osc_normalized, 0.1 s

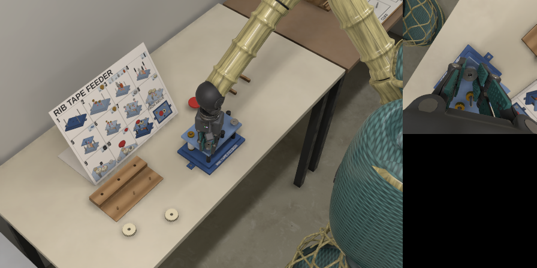R 613 35 120, 0 0 -100, 98 18 0, 24. Base. Camera 154 985 1486, 28 -56 -78, -89 -46 0

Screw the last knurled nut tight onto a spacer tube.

[0.000, 0.000, 0.003, 0.000, 0.000, 0.023, 0.74, 0.000, 0.000, 0.000]
